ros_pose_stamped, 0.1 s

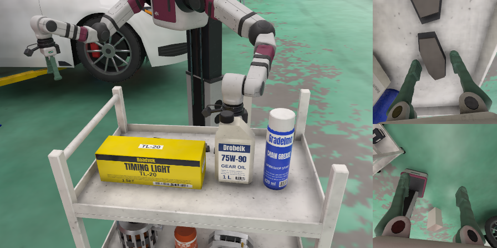R 562 -212 981, 0 0 -100, 0 -100 0, 100. L 231 557 853, 0 -1 -100, -58 -82 1, 64. Camera 839 1186 1404, -50 -73 -47, -81 59 -5
right_pose: {position: {x: 0.5620, y: -0.2116, z: 0.9807}, orientation: {x: 1.000, y: 0.000, z: 0.000, w: 0.000}}
right_gripper: {position: 0.1000}
left_pose: {position: {x: 0.2313, y: 0.5565, z: 0.8526}, orientation: {x: 0.953, y: -0.303, z: 0.001, w: 0.004}}
left_gripper: {position: 0.0640}

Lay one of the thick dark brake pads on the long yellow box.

right_pose: {position: {x: 0.5620, y: -0.2117, z: 0.9807}, orientation: {x: 1.000, y: 0.000, z: 0.000, w: 0.000}}
left_pose: {position: {x: 0.2316, y: 0.5566, z: 0.8494}, orientation: {x: 0.953, y: -0.302, z: 0.001, w: 0.002}}
left_gripper: {position: 0.0363}
